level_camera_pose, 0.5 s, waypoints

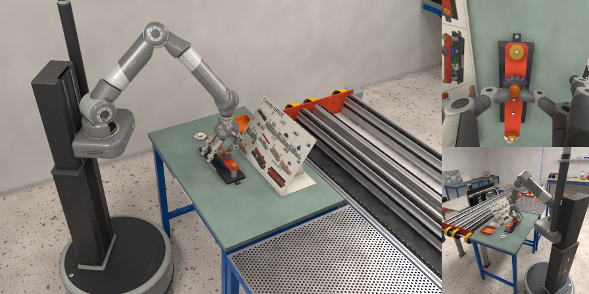R 24 1239 1613, 0 100 0, -89 0 -46, 13, tips 0 -21 159, 30 109 169, 0 16 161, -30 109 169. Base. Camera 1352, 0 60 80, 100 0 0
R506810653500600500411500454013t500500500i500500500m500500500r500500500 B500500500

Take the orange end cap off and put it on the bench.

R505807653500600500411500454000t500516490i500492503m500476484r500492503
